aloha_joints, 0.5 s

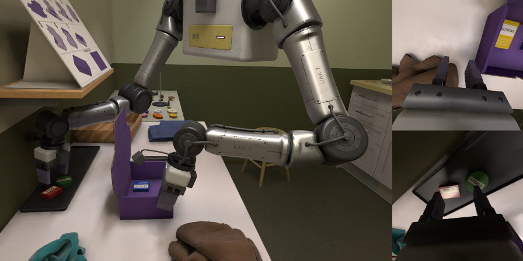R joints 25 5 -20 68 5 -88 74, 555 -190 65, 7 -12 -99, -84 -54 0, 61. L joints 5 39 -40 116 27 -73 14, 379 200 112, 29 -18 -94, -55 -84 -1, 36. Torso joints 492. Base. Camera 703 710 507, -60 -73 -33, -78 62 4
[0.089, 0.682, -0.697, 2.022, 0.479, -1.273, 0.241, 0.38, 0.442, 0.083, -0.347, 1.183, 0.083, -1.541, 1.291, 0.65, 0.492, 0.000, 0.000, 0.000]

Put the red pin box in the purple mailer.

[0.089, 0.682, -0.696, 2.022, 0.481, -1.273, 0.240, 0.38, 0.499, 0.044, -0.351, 1.084, 0.067, -1.510, 1.309, 0.65, 0.491, 0.000, 0.000, 0.000]
